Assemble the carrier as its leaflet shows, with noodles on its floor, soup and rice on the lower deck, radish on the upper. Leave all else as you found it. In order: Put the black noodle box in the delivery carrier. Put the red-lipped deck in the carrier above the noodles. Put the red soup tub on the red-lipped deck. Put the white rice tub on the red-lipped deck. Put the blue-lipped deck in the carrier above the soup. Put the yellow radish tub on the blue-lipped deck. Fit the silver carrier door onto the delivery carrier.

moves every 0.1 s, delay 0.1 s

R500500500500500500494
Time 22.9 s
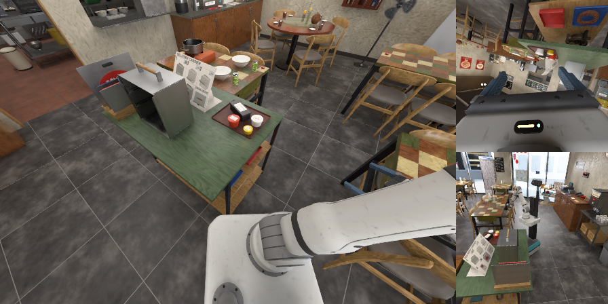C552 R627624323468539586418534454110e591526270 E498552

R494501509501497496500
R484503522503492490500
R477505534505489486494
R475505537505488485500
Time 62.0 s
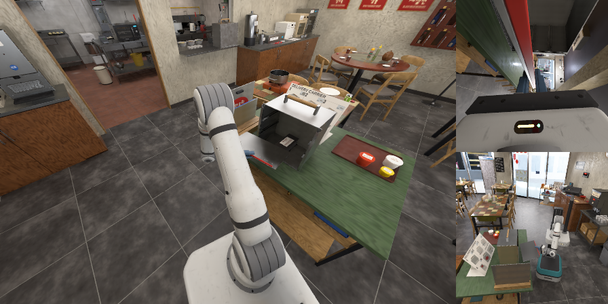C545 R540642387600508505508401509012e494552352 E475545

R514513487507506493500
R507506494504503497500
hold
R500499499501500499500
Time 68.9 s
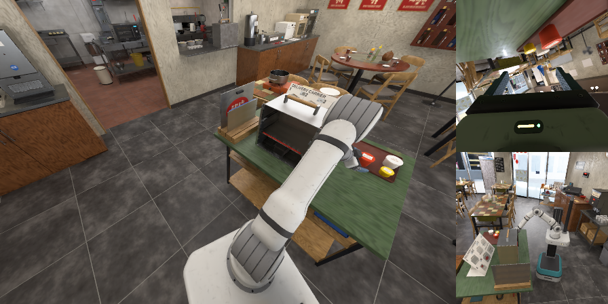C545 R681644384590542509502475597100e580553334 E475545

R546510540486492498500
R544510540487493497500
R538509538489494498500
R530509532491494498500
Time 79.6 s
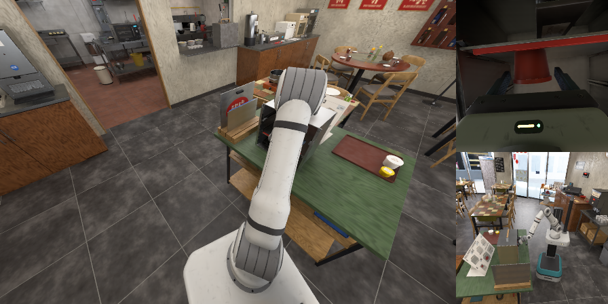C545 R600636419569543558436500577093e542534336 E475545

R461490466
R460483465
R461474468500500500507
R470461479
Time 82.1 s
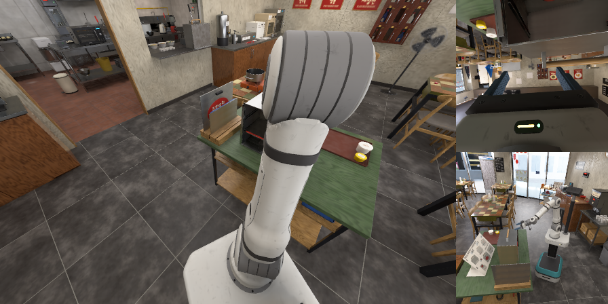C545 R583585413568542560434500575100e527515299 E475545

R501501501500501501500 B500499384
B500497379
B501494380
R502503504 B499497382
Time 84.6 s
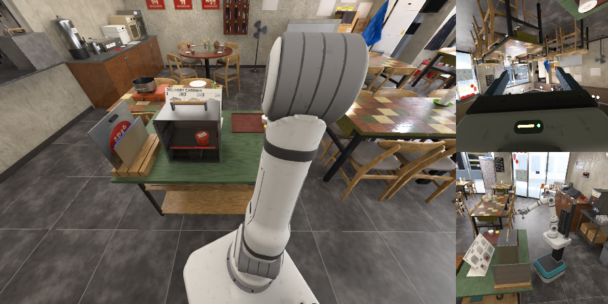C545 R583591420567542561433500575100e528517306 E475545

R503538547500498500500
R504535542501497500500
R504537545
R504538546500497500500
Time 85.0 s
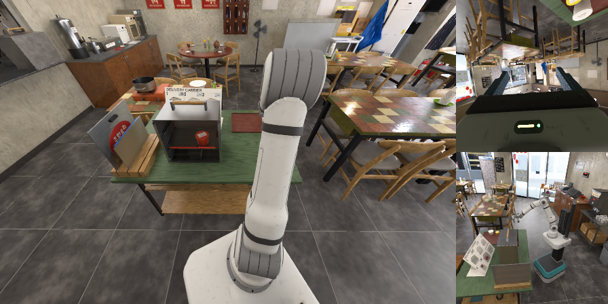C545 R585606438566543562431500573100e532527327 E475545

R503536545500497500500
R503536545500496500500
R503537545501496500500
R504537545501496499500
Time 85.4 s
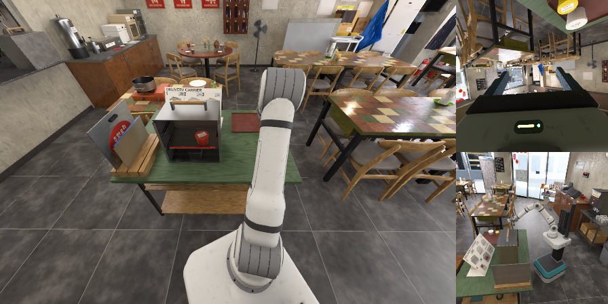C545 R586621456563543565428500570100e535540345 E475545

R504537545500496499500
R503538545500496500500
R502538545500495500500
R502538544501495500500
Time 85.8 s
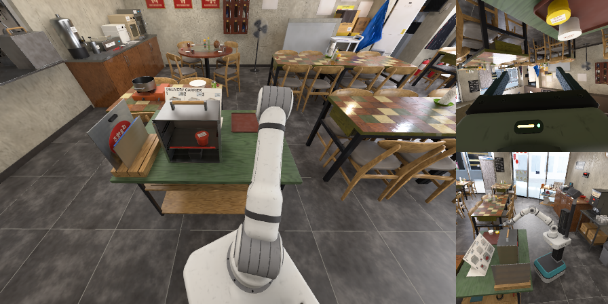C545 R588637474559543568425500566100e538557360 E475545

R502537544501495500500
R502535540501495500500
R502529534500495500500
R502517521
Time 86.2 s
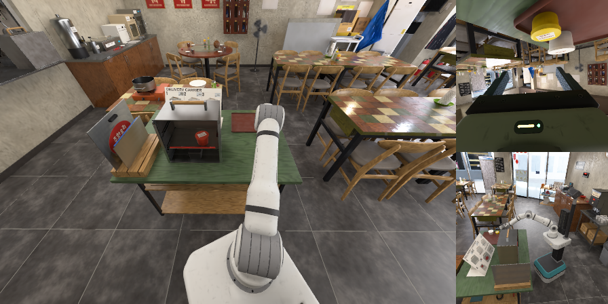C545 R589651490555543572421500561100e540577370 E475545

hold
hold
hold
hold
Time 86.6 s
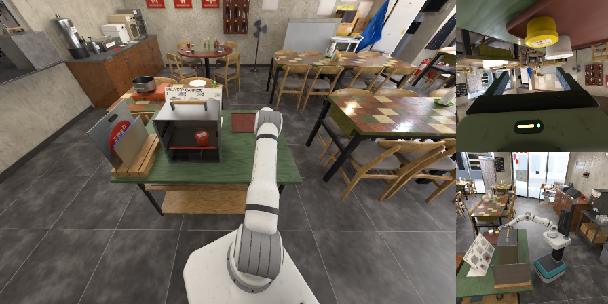C545 R589653492554543572420500560100e541580371 E475545

R501500500 B503500501
B511500500
B522500500
B531500500
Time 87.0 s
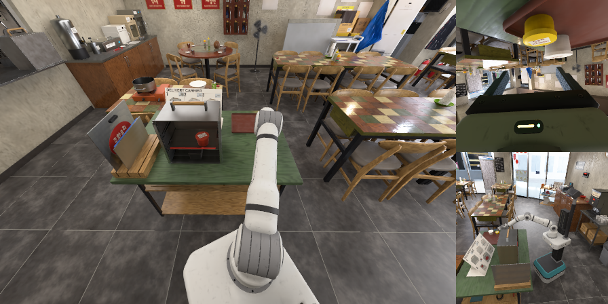C545 R589652492554542573420500560100e541580372 E475545

B536500500
B535500501
B529500501
B520500502
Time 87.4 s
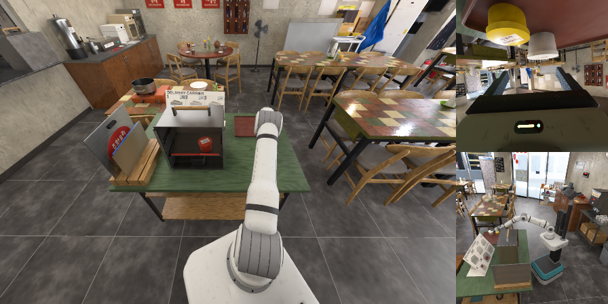C545 R589653492554543572420500560100e541580371 E475545

hold
hold
hold
hold
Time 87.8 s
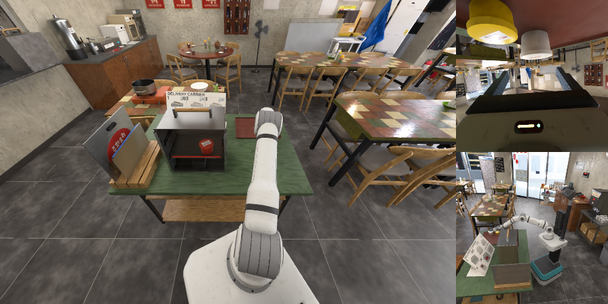C545 R589652492554542573420500560100e541580371 E475545

hold
hold
R497504506500504500500 B500500500
R494510511500508500500
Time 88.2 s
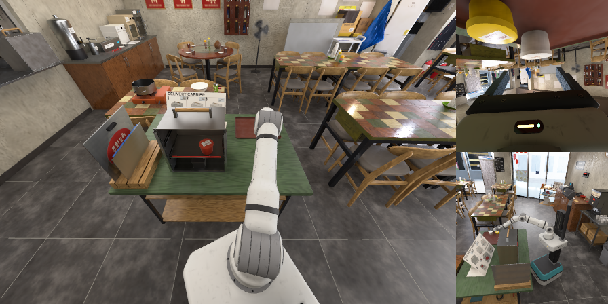C545 R589653493555542572421500561100e540582372 E475545

R496519513
R504522511
R510521510501501500500
R510518512
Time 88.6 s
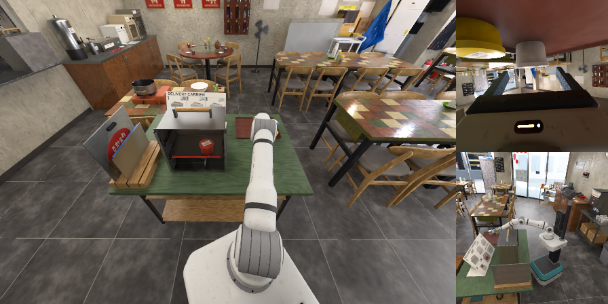C545 R589661498559543568425500566100e539595375 E475545

R509514512
R510510511
R507506507
hold
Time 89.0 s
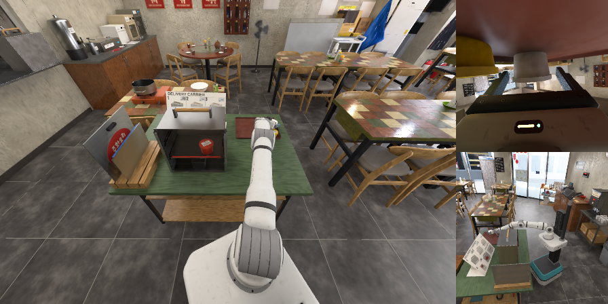C545 R593666502560542568425500566100e541607376 E475545

hold
R500499500500500500494
hold
hold
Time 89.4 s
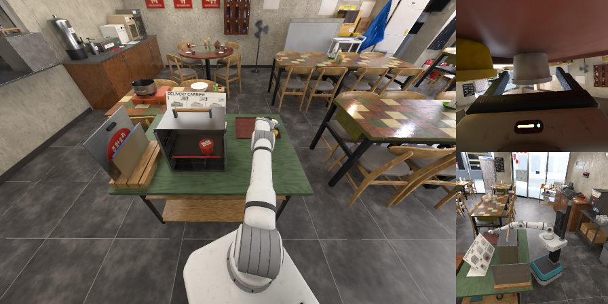C545 R593666502560542568425500566095e541607377 E475545

R500499499500500500494
hold
R500500500500499500494
hold
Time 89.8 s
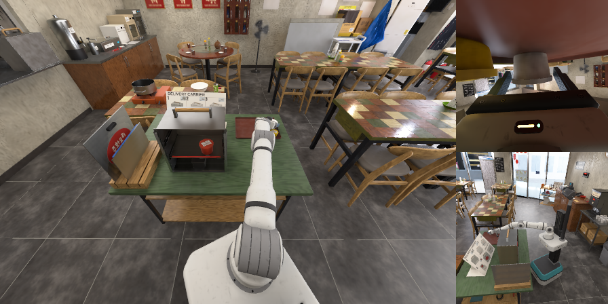C545 R593666502559542568425500566083e541607377 E475545

R500500500500500500494
hold
R500499500500500500494
hold
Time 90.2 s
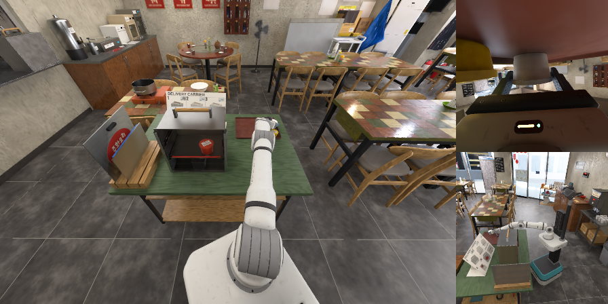C545 R593666502559543568424500566077e541607377 E475545

R500499500500500500494
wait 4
R501499500
hold
hold
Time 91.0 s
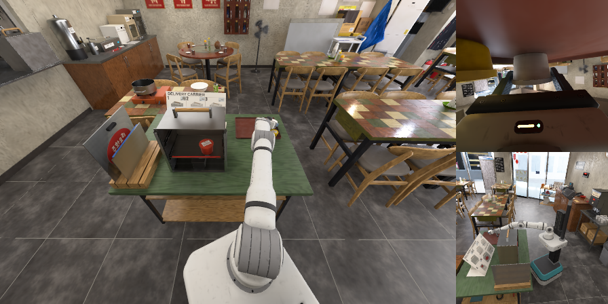C545 R593666502559543568424500566077e541607377 E475545

hold
R499485499
R498471498
R492457491
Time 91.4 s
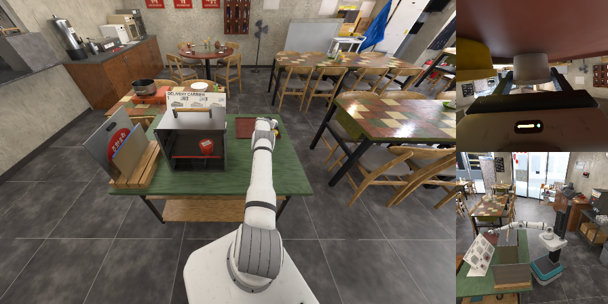C545 R593663502559542569424500566077e541602376 E475545

R485456481
R477454474
R472457468
R469461466
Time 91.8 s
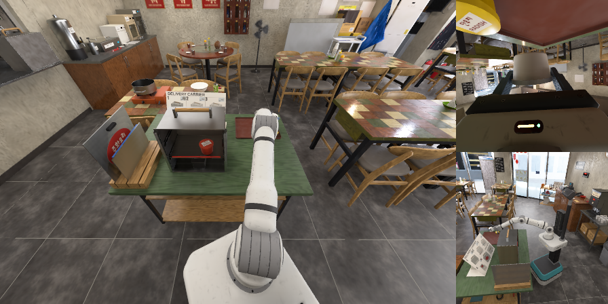C545 R586645494559542569424500565077e537577370 E475545

R468464464
R467465463
R467466462
R467467462
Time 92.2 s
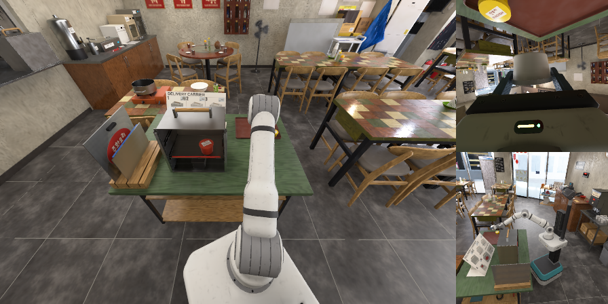C545 R574631480559542569424500565077e530555359 E475545

R467467462
R467468462
R467468461
R467469460
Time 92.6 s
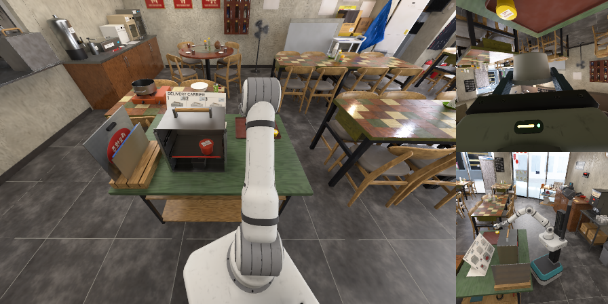C545 R560618465559542569424499565077e523540346 E475545

R467469460
R468470460
R468471460
R467471459
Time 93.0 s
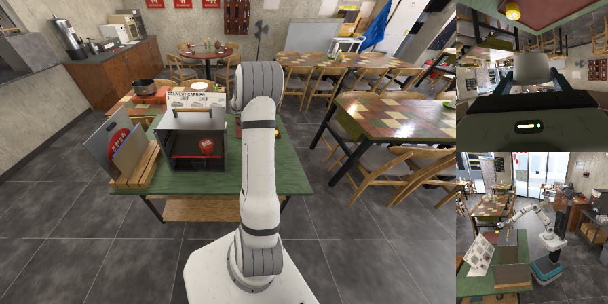C545 R547606449559542569424499565077e518528330 E475545

R467471459
R467472459
R467473458500500499500
R465475458
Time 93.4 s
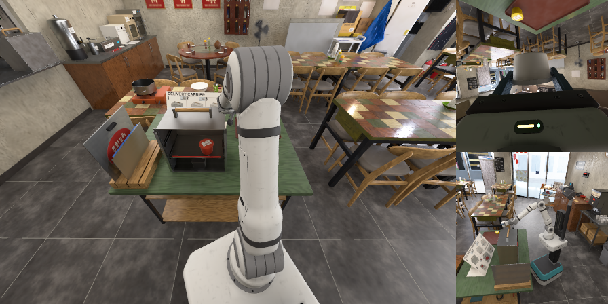C545 R534594433559542569424499565077e515520313 E475545

R464477457
R464480457
R463482457500499500500
R462485458500498500500
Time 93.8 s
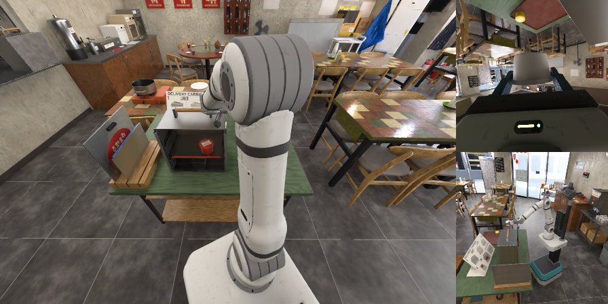C545 R520586416559542569424500565077e514516298 E475545

R461488457
R459491457499498500500
R458494458499498500500
R457499459500497500500
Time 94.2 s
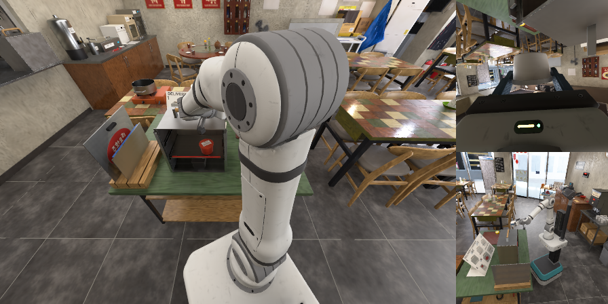C545 R504581399557542571422500563077e516514287 E475545

R456504461500496501500
R455513464500494500500
R455521469499491500500
R455531476499489500500
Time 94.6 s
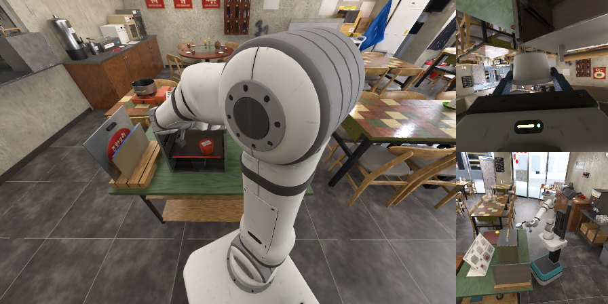C545 R486584384552542574418500558077e515514285 E475545

R456538481499487500500
R458544487500486500500
R460548492500484500500
R463550496499484501500
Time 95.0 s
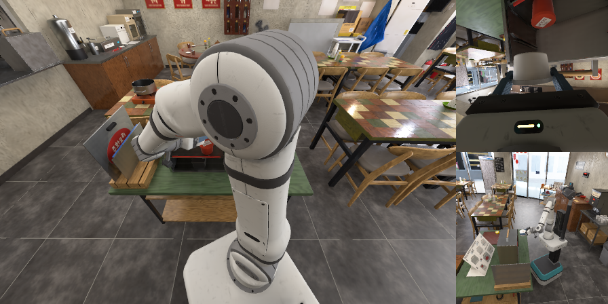C545 R469599377538541583409500542077e505516290 E475545

R465552498499484500500
R466553500499484500500
R468552502499483500500
R473547503499485500500
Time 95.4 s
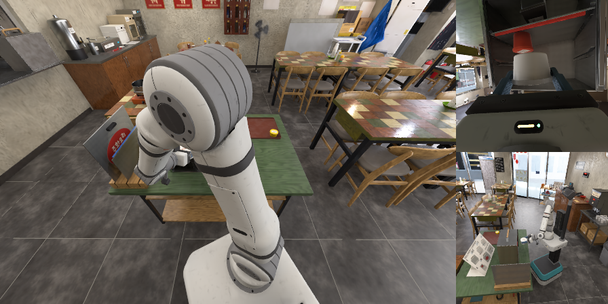C545 R455619377520542589402500521077e490521297 E475545

R479539503500488501500
R486525502500492501500
R494512501
R499503500
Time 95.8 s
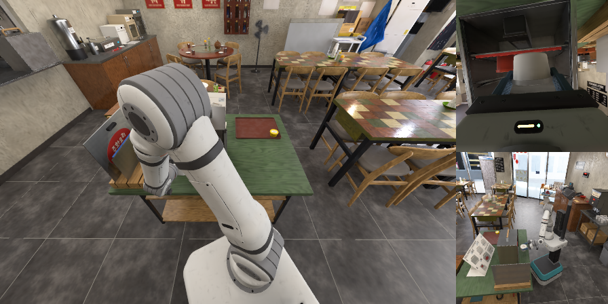C545 R448633378506542591400500507077e481526302 E475545

hold
hold
hold
R500500514
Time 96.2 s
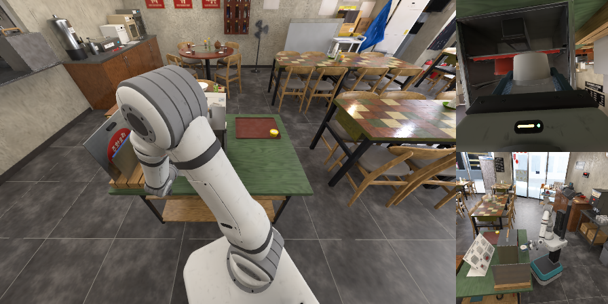C545 R448633378506542591400500507077e481526303 E475545

R499501529
R499503539
R499502538500499499500
R499501536
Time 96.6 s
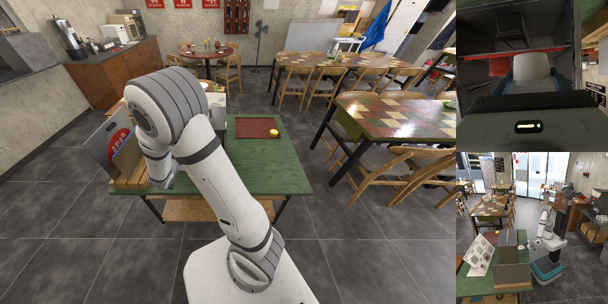C545 R447634389506542590400500507077e480529310 E475545

R499501536
R499502537
R499502535
R499504524
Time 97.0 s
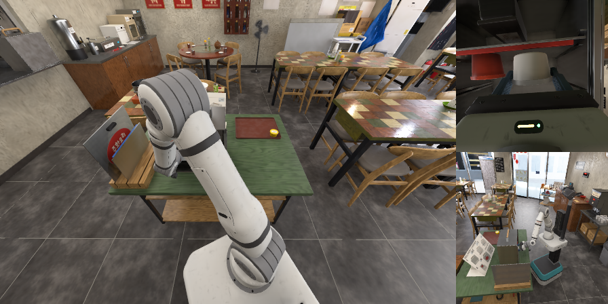C545 R447635404506542591400501506077e480532318 E475545

R500508512
R500510503
R500510500
hold
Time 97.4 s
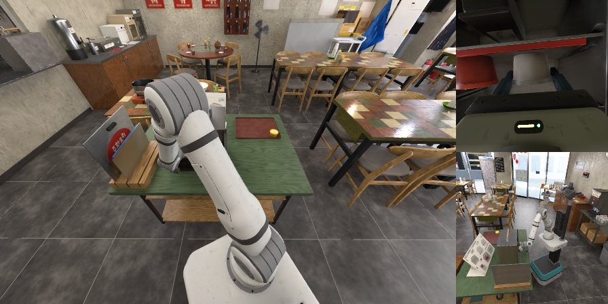C545 R447638409506542591400501506077e478535322 E475545

hold
R500499500500500500500
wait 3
R500500500500500500516
hold
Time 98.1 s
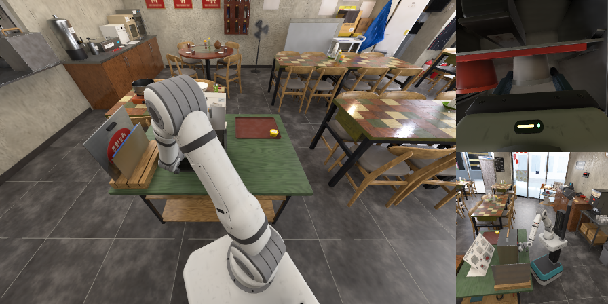C545 R447639409506542591400500506077e478535322 E475545

R500501500
hold
hold
hold
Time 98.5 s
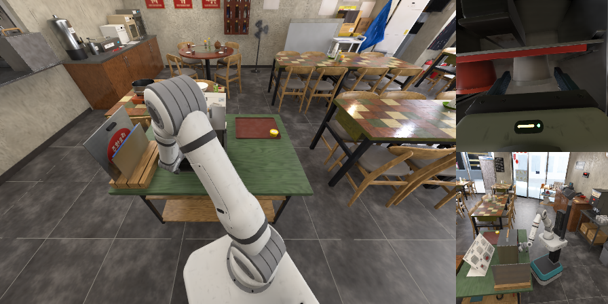C545 R447639409506542591400500506093e478535322 E475545

R500499499
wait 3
R500498486
R499496470
R498493454
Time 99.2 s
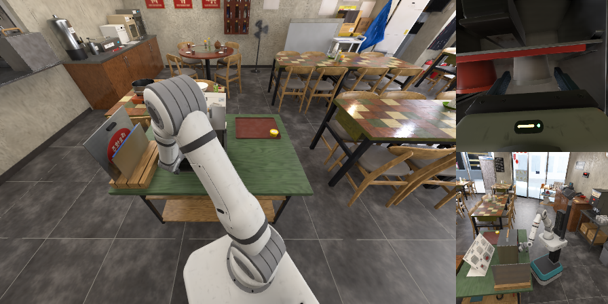C545 R447639405506542591400500506093e478533318 E475545

R497491448
R495487446499500500500
R490482448498500500460
R476477461497500500460
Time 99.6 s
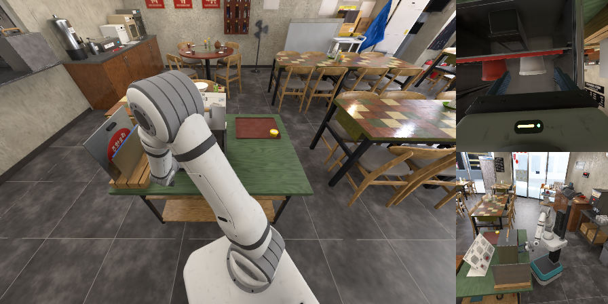C545 R445635385505542590400500506093e480527305 E475545

R462474477495500500460
R450475492493500500460
R446478501492499501467
R445483509491499501500
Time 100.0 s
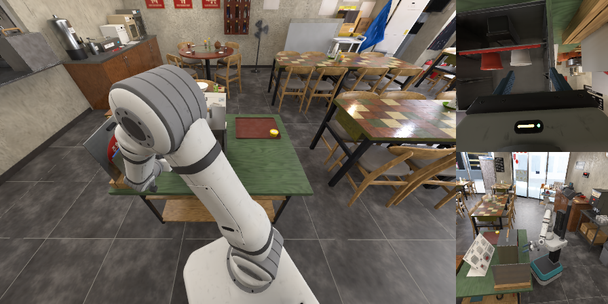C545 R429625377505549587400500506066e480525299 E475545

R445486515490498502500
R445487519490498503500
R445488520490498503500
R445489520490498502500
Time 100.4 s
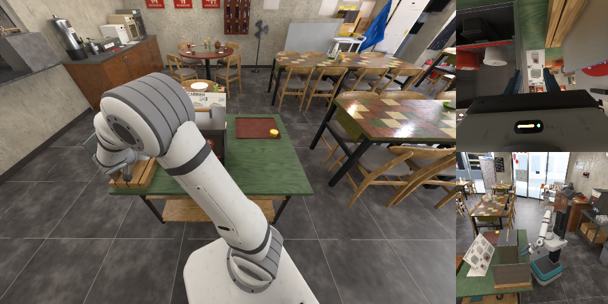C545 R407619383502560580400498504046e473530303 E475545

R446490520490498502500
R452491518490498502500
R460493515492497502500
R475495510495498501500
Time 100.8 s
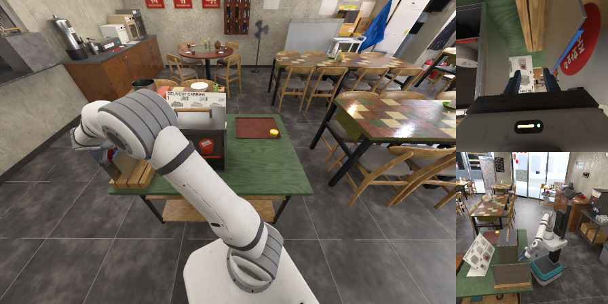C545 R387615390499571570400496502046e463539309 E475545

R488497505
hold
hold
hold
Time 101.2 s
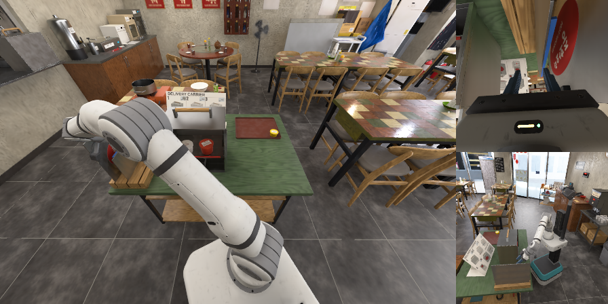C545 R382614392497573568400496501046e461541311 E475545

hold
R493507507500500501500
R486513515
R485520521
R489520521
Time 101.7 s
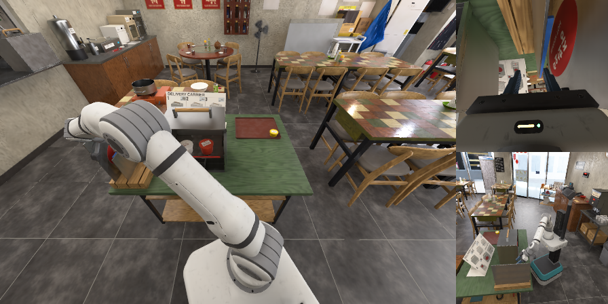C545 R378618396497573568400495501046e457547314 E475545

R493518518
R494517516
R496516514
R498513513
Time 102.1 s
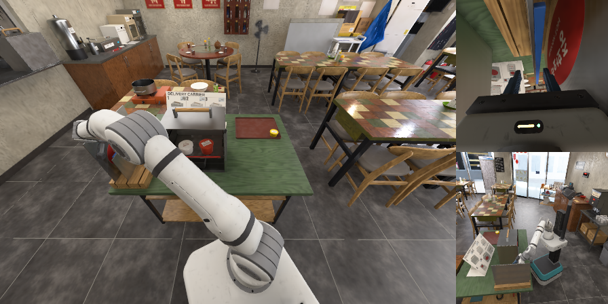C545 R376625403497573568400495501046e453554319 E475545

R499508508
hold
hold
R501499499500500500460
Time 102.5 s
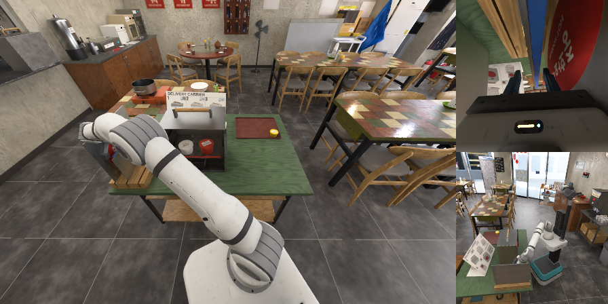C545 R375628406497573568400495501046e452556320 E475545

R501500500500500500460
R500500500500500500460
R500500500500500500462
hold
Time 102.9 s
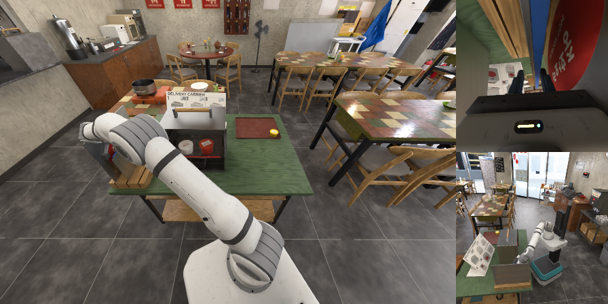C545 R375628406497573568400495501025e452556320 E475545

hold
hold
hold
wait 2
R500488500
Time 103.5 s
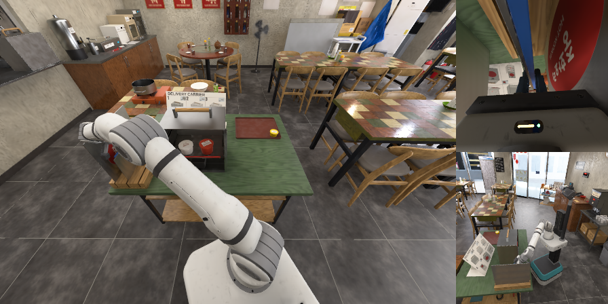C545 R375628406497573568400495501012e452556320 E475545

R501477500
R502465500500500501500
R504461497501501502500
R509456491501504503500
